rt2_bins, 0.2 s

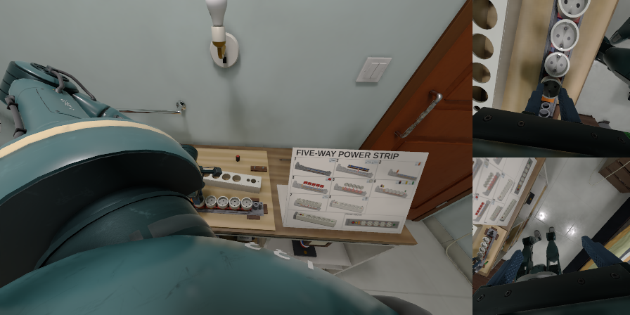R 368 -196 437, 0 0 -100, 0 -100 0, 110. L 196 392 75, 0 -1 -100, -72 -69 0, 29. Base. Head 47 45. Camera 85 60 602, 48 52 -70, 73 -68 0

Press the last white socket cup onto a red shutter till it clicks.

0 128 128 128 128 128 128 0 128 128 127 128 128 128 188 128 128 128 128 128
